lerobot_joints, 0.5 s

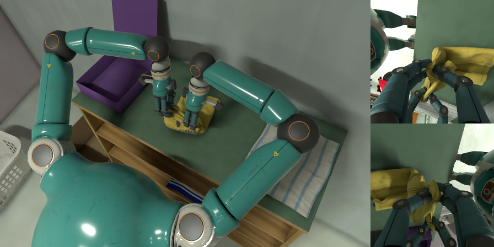R joints 142 62 -82 108 128 -90 -106, 406 -67 965, -18 8 -98, -98 -7 18, 0, tips 0 -6 143, 12 10 146, -12 7 145. L joints 146 57 -86 104 -51 85 82, 411 27 972, -17 -12 -98, 98 7 -18, 0, tips 0 8 143, 12 -9 146, -12 -10 145. Torso joints 324. Base. Camera -59 -319 1758, 47 29 -83, 44 -90 -6
{"right_j1.pos": 142.2, "right_j2.pos": 61.7, "right_j3.pos": -82.1, "right_j4.pos": 107.8, "right_j5.pos": 127.6, "right_j6.pos": -90.1, "right_j7.pos": -106.0, "right_grip.pos": 0, "right_thumb_x.pos": 0.0, "right_thumb_y.pos": -5.8, "right_thumb_z.pos": 143.2, "right_index_x.pos": 11.5, "right_index_y.pos": 10.1, "right_index_z.pos": 146.2, "right_middle_x.pos": -11.5, "right_middle_y.pos": 6.9, "right_middle_z.pos": 145.2, "left_j1.pos": 146.2, "left_j2.pos": 57.0, "left_j3.pos": -85.6, "left_j4.pos": 104.2, "left_j5.pos": -50.6, "left_j6.pos": 85.4, "left_j7.pos": 82.0, "left_grip.pos": 0, "left_thumb_x.pos": 0.0, "left_thumb_y.pos": 7.6, "left_thumb_z.pos": 143.4, "left_index_x.pos": 11.5, "left_index_y.pos": -9.1, "left_index_z.pos": 145.7, "left_middle_x.pos": -11.5, "left_middle_y.pos": -9.7, "left_middle_z.pos": 145.3, "t1.pos": 324.1, "forward.pos": 0.0, "left.pos": 0.0, "turn_left.pos": 0.0}

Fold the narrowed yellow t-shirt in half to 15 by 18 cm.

{"right_j1.pos": 143.3, "right_j2.pos": 64.4, "right_j3.pos": -82.6, "right_j4.pos": 116.5, "right_j5.pos": 125.1, "right_j6.pos": -85.4, "right_j7.pos": -101.8, "right_grip.pos": 0, "right_thumb_x.pos": 0.0, "right_thumb_y.pos": 3.0, "right_thumb_z.pos": 139.1, "right_index_x.pos": 11.5, "right_index_y.pos": -0.1, "right_index_z.pos": 141.9, "right_middle_x.pos": -11.5, "right_middle_y.pos": -0.2, "right_middle_z.pos": 142.1, "left_j1.pos": 147.5, "left_j2.pos": 58.2, "left_j3.pos": -85.5, "left_j4.pos": 112.0, "left_j5.pos": -53.4, "left_j6.pos": 81.4, "left_j7.pos": 87.6, "left_grip.pos": 0, "left_thumb_x.pos": 0.0, "left_thumb_y.pos": -4.4, "left_thumb_z.pos": 137.4, "left_index_x.pos": 11.5, "left_index_y.pos": 1.4, "left_index_z.pos": 140.7, "left_middle_x.pos": -11.5, "left_middle_y.pos": 0.3, "left_middle_z.pos": 141.3, "t1.pos": 324.3, "forward.pos": 0.1, "left.pos": -0.1, "turn_left.pos": 0.0}
